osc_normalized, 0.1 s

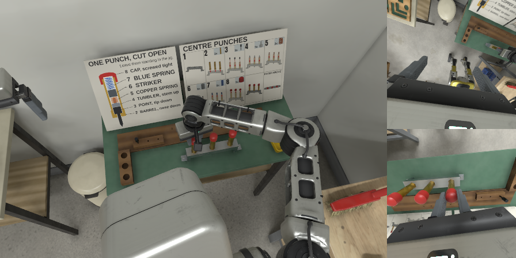R 493 -138 153, 1 0 -100, -4 100 0, 26. L 472 254 540, 0 0 -100, 0 -100 0, 110. Base. Camera 102 -10 1024, 44 -14 -89, -31 -95 0

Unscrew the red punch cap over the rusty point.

[-0.002, -0.002, 0.001, 0.001, -0.004, 0.331, 1.00, 0.000, 0.000, 0.000, 0.000, 0.000, 0.000, -1.00, 0.000, 0.000, 0.000]
